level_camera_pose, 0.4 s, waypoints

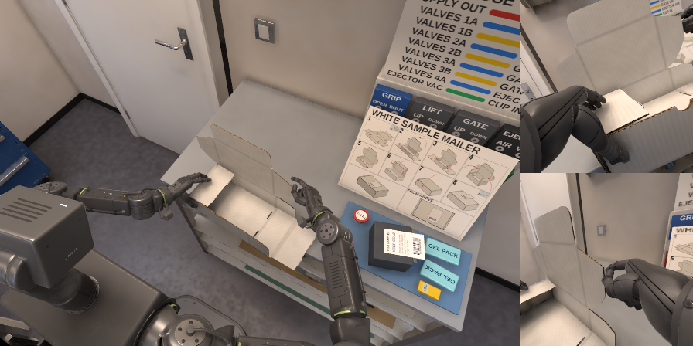R 52 858 472, -66 65 39, 28 -26 92, 0, tips 27 66 79, 24 93 102, 4 33 53, -8 32 49, -18 31 46. L -242 943 541, 56 82 14, -45 44 -78, 81, tips 13 9 103, 18 -90 104, 2 -89 105, -11 -90 102, -24 -88 86. Base. Camera 1838, -4 84 55, 100 5 0
R513714368434565539528474592000t500500500i500500500m500500500r500500500l500500500 L439736385556582514455544422081t500500500i500500500m500500500r500500500l500500500 B500500500

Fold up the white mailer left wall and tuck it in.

R513714368434565538528474592000t500499501i500499499m500500501 L440738384532592524452538421070t500498500m498521500r500501500
